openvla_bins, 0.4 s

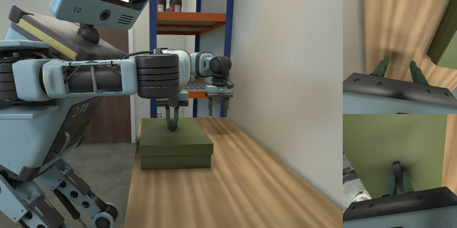R 2 40 879, -1 97 24, 100 -2 9, 16. L 205 -4 1060, -1 97 23, -100 1 -7, 56. Base. Camera 341, 1 -97 -23

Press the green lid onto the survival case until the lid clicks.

128 140 131 128 128 128 1 128 128 128 128 128 128 130 128 128 128
